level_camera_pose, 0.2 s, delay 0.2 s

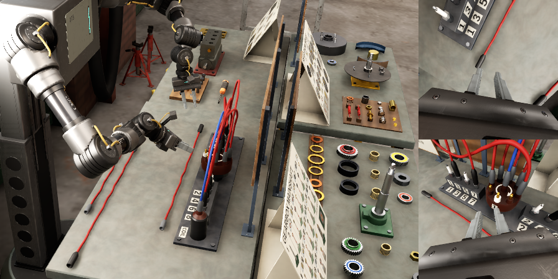R -2 1090 1610, 76 58 29, 47 -18 -87, 26. L -1 1094 1932, 21 97 -14, -97 20 -11, 28. Base. Camera 1219, 4 55 84, 100 -7 0
R500772653576558529547482413026 L500774733521597486403520489028 B500500500

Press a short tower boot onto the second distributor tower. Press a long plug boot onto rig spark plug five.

R496774635553582521568474431026 L503775731515599498401515499028
